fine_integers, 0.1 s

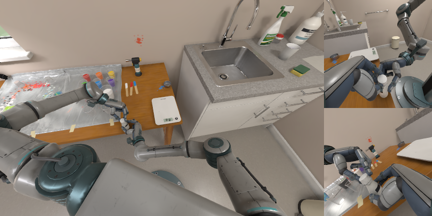R 330 348 808, 6 95 -30, 100 -7 -1, 28, tips 17 23 122, 25 65 123, 8 67 123, -8 29 64, -17 31 57. L 335 359 858, -40 -31 -86, -63 78 1, 11, tips 11 -33 120, 26 -64 123, 4 -54 120, -8 -29 64, -17 -31 56. Camera 115 26 1455, 52 21 -83, 37 -93 0
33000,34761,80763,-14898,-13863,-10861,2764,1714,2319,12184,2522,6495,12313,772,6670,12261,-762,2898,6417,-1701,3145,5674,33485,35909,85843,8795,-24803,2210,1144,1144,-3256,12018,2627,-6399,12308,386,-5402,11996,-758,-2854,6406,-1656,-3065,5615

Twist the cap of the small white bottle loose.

33177,34820,80382,-14990,-13868,-10866,1262,1970,6556,10082,2040,4055,11502,474,4576,11276,-785,2927,6295,-1656,3148,5750,33431,35749,85859,9746,-24434,2599,27,2508,-6986,9841,1860,-3268,11002,470,-4430,11398,-810,-2910,6309,-1612,-3068,5719
